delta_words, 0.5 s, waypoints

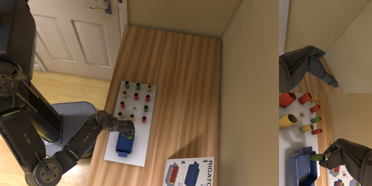R -24 1072 278, 25 87 -43, 90 -4 44, 8, tips 13 25 105, 13 53 105, 6 38 53, -9 36 48, -18 35 43. L -36 635 702, 79 34 -50, -46 -19 -87, 81, tips 13 10 103, 18 -89 104, 3 -89 105, -11 -90 102, -24 -88 86. Camera 1165, 2 91 42, 100 -2 0

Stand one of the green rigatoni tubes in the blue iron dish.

R right 6 down 25 away 3 tipaway 0 close 8t500506498i500495499m500499503r500499502l500499502 L right 0
